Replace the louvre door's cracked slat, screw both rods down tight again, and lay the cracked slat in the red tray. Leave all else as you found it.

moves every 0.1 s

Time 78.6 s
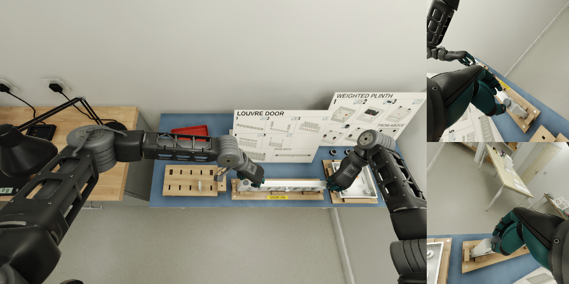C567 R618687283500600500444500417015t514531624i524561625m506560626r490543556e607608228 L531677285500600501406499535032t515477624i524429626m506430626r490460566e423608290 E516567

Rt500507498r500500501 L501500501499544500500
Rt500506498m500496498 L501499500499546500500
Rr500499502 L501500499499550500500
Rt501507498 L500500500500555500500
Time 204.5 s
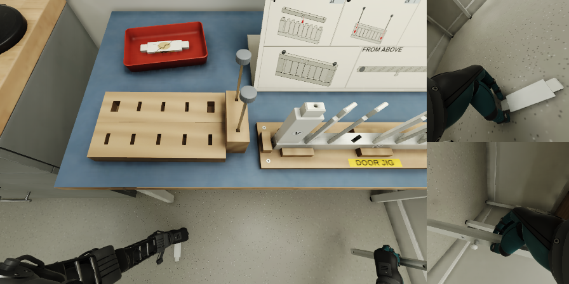C567 R668704215586551504495501600018t515529625i524561625m507562626r490544556e619594156 L455784231486599506403488480025t515497624i520455620m505460564r490462559e421646217 E516567

L500502500
hold
L501501500
hold
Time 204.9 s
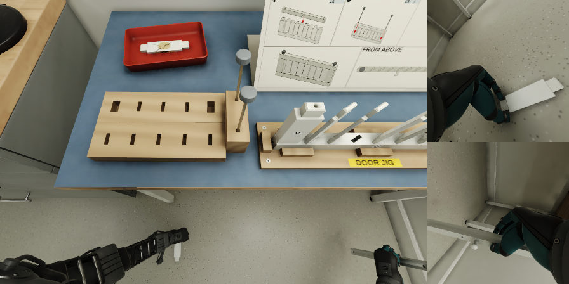C567 R668704215586551504495501600018t515529625i524561625m507562626r490544556e619594156 L455785230487599506403488480025t515497624i520455620m505460564r490462559e423646218 E516567

L500501500
L499502500
hold
L501501500
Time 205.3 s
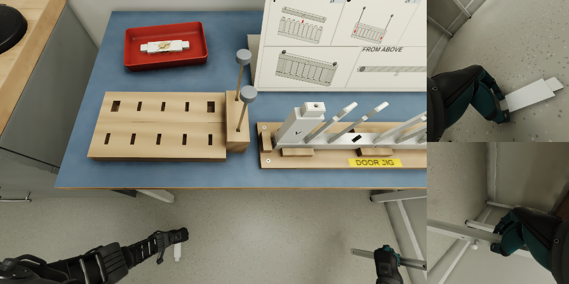C567 R668704215586551504495501600018t515529625i524561625m507562626r490544556e619594156 L455785231487599506403488480024t515497624i520455619m505460564r490462559e425646219 E516567

hold
L500502500i500498501
Li501497502
L500499500i501496503
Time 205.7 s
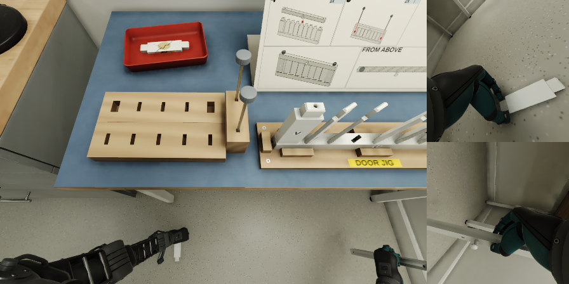C567 R668704215586551504495501600018t515529625i524561625m507562626r490544556e618594156 L455786231486599506403488480025t515498624i520457618m505460564r490462559e428646220 E516567

Lt500498500i501493505
Li501491505
Li500490505
L500501500i499490504
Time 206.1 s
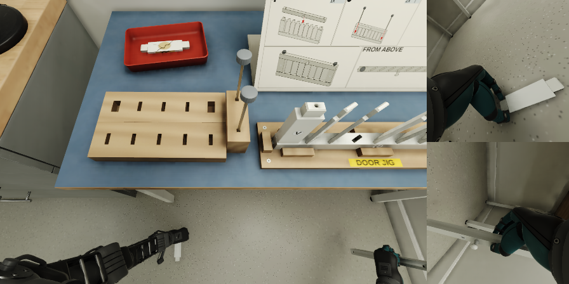C567 R668704215586551504495501600018t515529625i524561625m507562626r490544556e619594156 L455785231486599506403488480024t515496624i520456620m505460564r490462559e425646219 E516567

Rt504529489i498487495 Lt500501500i499489503
Lt500490500i499488503
Li501488504
Rt503530488 Li502489504
